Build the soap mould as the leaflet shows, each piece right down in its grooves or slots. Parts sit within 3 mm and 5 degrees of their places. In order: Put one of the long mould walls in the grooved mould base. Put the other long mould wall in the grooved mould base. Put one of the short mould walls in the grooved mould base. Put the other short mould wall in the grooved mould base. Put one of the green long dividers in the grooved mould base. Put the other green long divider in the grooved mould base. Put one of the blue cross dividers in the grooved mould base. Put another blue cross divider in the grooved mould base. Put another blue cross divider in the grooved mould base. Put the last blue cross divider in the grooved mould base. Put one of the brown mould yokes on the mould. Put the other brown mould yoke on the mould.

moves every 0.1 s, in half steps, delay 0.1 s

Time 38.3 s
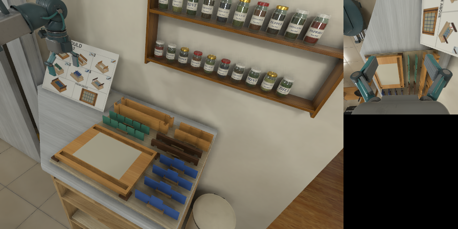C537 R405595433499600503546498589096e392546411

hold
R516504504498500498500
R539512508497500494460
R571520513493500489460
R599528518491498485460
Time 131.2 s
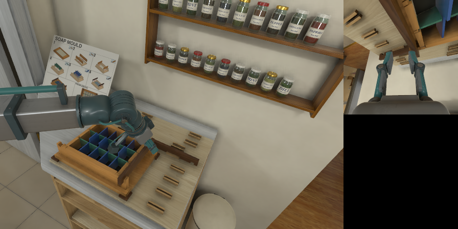C537 R501626372537589525444500583034e456576350

R558500542497578506500
R558502544499578506500
R556504544499578506500
R556508544499578506500
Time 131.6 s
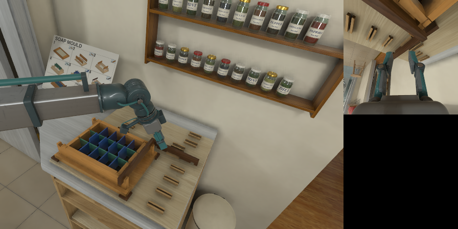C537 R511626379541591507484500599034e464576366

R556514544499576506500
R554524541499574506500
R550534539502568504500
R539544530502554504500
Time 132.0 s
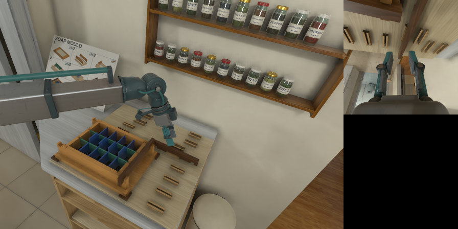C537 R519629385538592492522500598034e473577378

R526548521502536502500
R513536511500520502500
hold
hold
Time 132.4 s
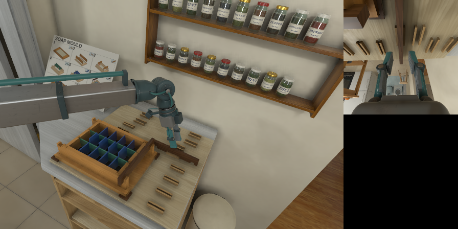C537 R523636389534593484542500591034e481582386

hold
hold
R500524498
R500548498
R500558498
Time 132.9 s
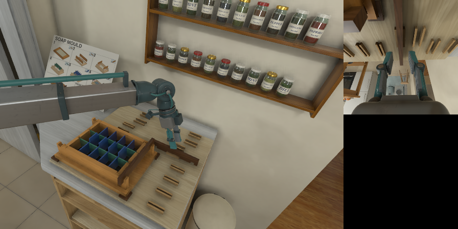C537 R523639388534593484542500591034e481586387

R500550500502500498500
R500534500
hold
hold
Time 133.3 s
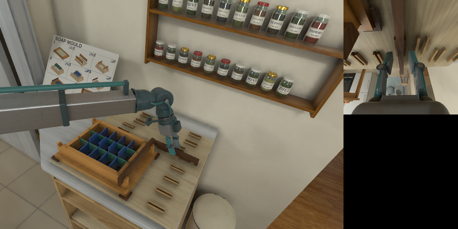C537 R523646388534593485542499591034e481591386

R500500500500500500466
hold
hold
hold
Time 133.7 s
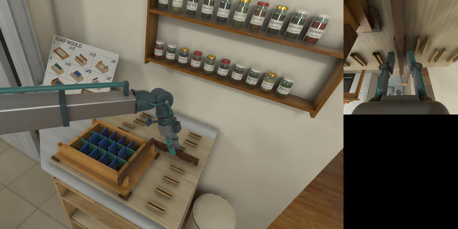C537 R523646388534593485542499591021e481592386

hold
hold
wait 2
R498472500
R496442500500498500500
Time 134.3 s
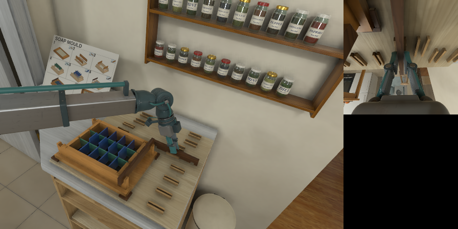C537 R523646388534593485542499591011e481591386

R484408500500492500500
R470390501500484500500
R444386501500474500500
R419392502500462500500
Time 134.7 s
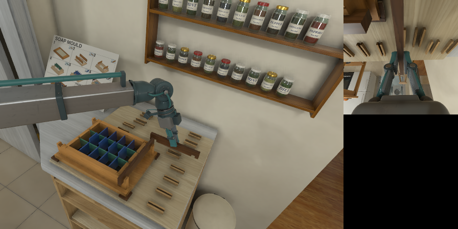C537 R521634389535593486539499592011e479581385

R395410504500452500500
R379428504500442500500
R369448505500438500500
R361464505500434500500
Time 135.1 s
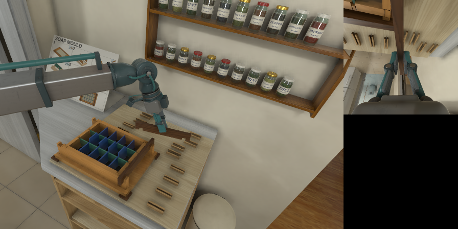C537 R506618389537593495515499599011e462567380

R359476506500432500500
R357486504500432500500
R355494504500432500500
R355500506500430500500
